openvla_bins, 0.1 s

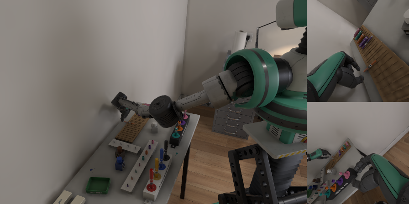R 282 2 1369, -71 59 -38, -51 -7 86, 26, tips 15 27 124, 24 67 125, 6 68 125, -10 40 67, -21 39 60. L -165 90 1337, -28 74 61, -39 50 -78, 7, tips 15 -31 124, 15 -63 125, 6 -43 74, -10 -40 66, -21 -39 60. Base. Camera 840, 0 -84 -54

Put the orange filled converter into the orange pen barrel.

128 128 128 128 128 128 68 128 128 128 128 128 128 128 128 128 128 128 128 128 128 128 128 132 132 128 128 128 20 128 128 128 128 128 128 128 128 128 128 128 128 128 128 128 128 128 128
